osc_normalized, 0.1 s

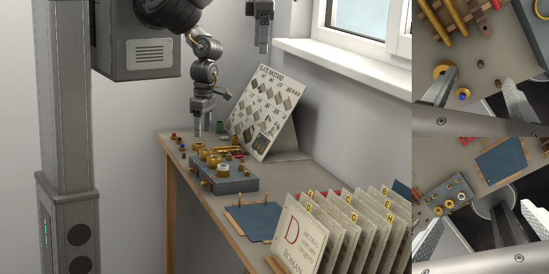R 380 -136 457, 0 0 -100, -45 -89 0, 110. L 443 290 93, 0 0 -100, -81 -59 0, 65. Base. Camera -502 -1456 701, 46 84 -30, 88 -47 3

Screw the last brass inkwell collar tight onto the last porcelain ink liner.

[0.000, 0.000, 0.000, 0.000, 0.000, 0.000, -1.00, 0.028, 0.093, -0.027, -0.001, 0.004, 0.147, -0.19, 0.000, 0.000, 0.000]
